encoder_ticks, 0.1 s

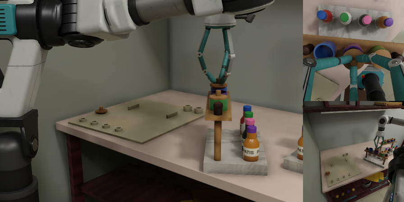R joints 71 119 -62 115 -77 96 26, 234 -532 223, -2 0 -100, -89 45 2, 9, tips 0 -10 199, 9 6 199, -11 7 199. Torso joints 370. Base. Camera -901 -482 467, 96 12 -26, 12 -99 -3
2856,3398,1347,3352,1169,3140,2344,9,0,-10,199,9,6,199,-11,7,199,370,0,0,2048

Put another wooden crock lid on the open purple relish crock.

2855,3396,1342,3352,1166,3135,2345,0,0,-4,197,-1,1,195,-2,1,195,370,0,0,2048
